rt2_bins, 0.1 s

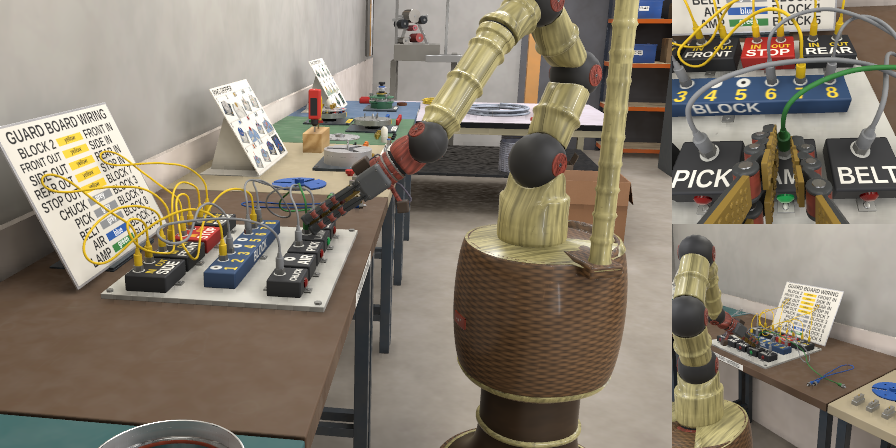R 564 78 931, 75 -28 -60, -35 -94 1, 12. Base. Camera 851 1497 1322, -22 -94 -27, -97 23 1

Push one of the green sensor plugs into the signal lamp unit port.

0 128 128 128 128 128 128 208 128 128 128
